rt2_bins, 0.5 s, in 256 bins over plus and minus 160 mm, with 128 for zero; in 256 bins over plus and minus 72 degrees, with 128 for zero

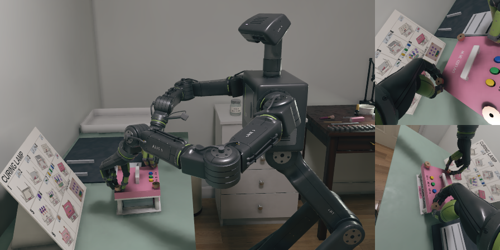R 456 26 107, 0 0 -100, 50 87 0, 17, tips 14 31 124, 24 63 125, 6 63 124, -10 40 59, -21 40 54. L 564 202 107, 0 1 -100, -86 50 1, 16, tips 16 -31 123, 24 -61 125, 6 -63 125, -10 -40 59, -21 -40 54. Base. Camera 357 1273 661, -2 -95 -31, -100 3 -2

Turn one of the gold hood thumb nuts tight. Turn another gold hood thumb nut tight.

0 128 128 128 128 129 41 251 128 128 128 128 128 128 128 128 128 127 129 127 128 129 126 128 127 128 128 128 40 251 128 128 128 128 128 128 128 128 128 128 128 127 128 127 127 128 128 128
